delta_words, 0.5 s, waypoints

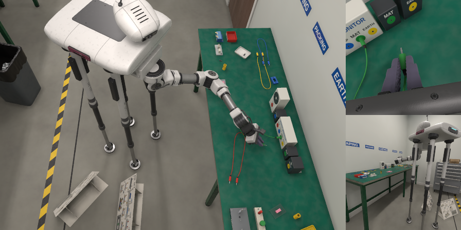R 548 1463 695, 66 72 -22, -32 0 -95, 11. Base. Camera 2375, 3 86 51, 100 -3 0

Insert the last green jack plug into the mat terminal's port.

R right 94 down 56 near 33 ccw 19 close 11 B500500500
